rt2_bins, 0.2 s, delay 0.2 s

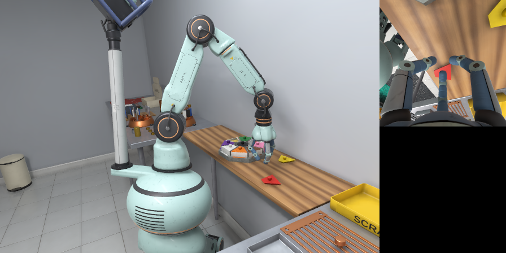R 88 -349 69, 1 0 -100, -13 -99 0, 30, tips 0 -23 146, 20 12 147, -20 12 146. Camera -854 -420 512, 88 36 -29, 36 -93 -9

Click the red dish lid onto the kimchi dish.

0 117 123 127 128 127 138 201 128 128 128 128 128 128 128 128 128
